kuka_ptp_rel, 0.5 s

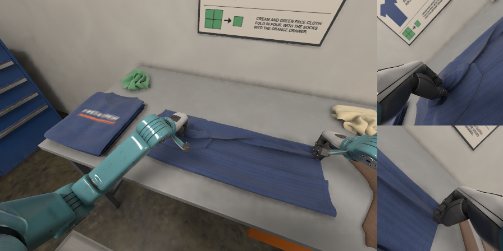R joints 74 51 -79 93 -140 53 -124, 613 -282 859, 9 0 -100, 100 0 9, 0, tips 12 37 125, 20 51 125, 3 53 125. L joints 24 23 -25 119 2 -76 33, 538 192 866, 26 0 -97, -97 0 -26, 0, tips 15 -39 125, 20 -54 126, 5 -51 125. Torso joints 275. Base. Head 20 46. Camera 157 28 1332, 66 24 -72, 34 -94 0

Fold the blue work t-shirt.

R: PTP_REL {A1 -1.12, A2 1.01, A3 0.03, A4 1.81, A5 -1.78, A6 -0.81, A7 1.42}
R: GRIP(41.7)
R: SET_thumb({thumb_x -2.0, thumb_y -36.2, thumb_z 8.8})
R: SET_index({index_x 0.7, index_y 28.8, index_z 3.8})
R: SET_middle({middle_x 0.2, middle_y 21.6, middle_z 2.0})
L: PTP_REL {A1 -1.02, A2 0.20, A3 -0.19, A4 0.58, A5 -0.37, A6 -0.29, A7 0.12}
L: GRIP(41.4)
L: SET_thumb({thumb_x -2.1, thumb_y 35.7, thumb_z 7.6})
L: SET_index({index_x 0.5, index_y -29.1, index_z 3.0})
L: SET_middle({middle_x -0.3, middle_y -20.7, middle_z 1.9})
